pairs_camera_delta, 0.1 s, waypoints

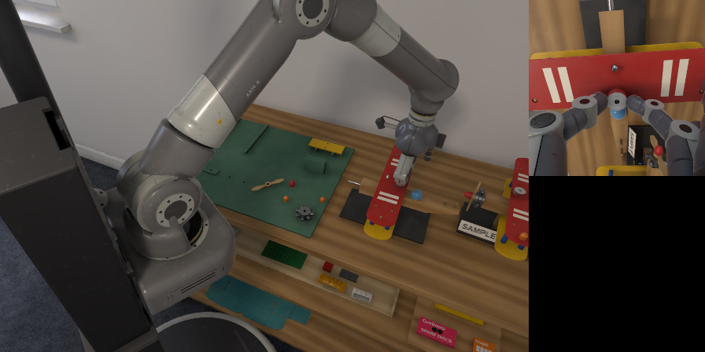R 373 -3 1043, 2 74 67, 54 -57 61, 21, tips 0 -23 176, 30 106 171, 0 21 177, -30 108 170. Base. Camera 1636, -2 -74 -67

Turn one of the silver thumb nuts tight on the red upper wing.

position x=+0 y=+0 z=+1 rotation rx=+0.5 ry=+18.9 rz=+17.1 grip=-14 thumb thumb_x=+0 thumb_y=+9 thumb_z=-3 index index_x=+0 index_y=-5 index_z=+2 middle middle_x=+0 middle_y=-15 middle_z=-5 ring ring_x=+0 ring_y=-6 ring_z=+4 | base forward=+0 left=+0 turn_left=+0.0
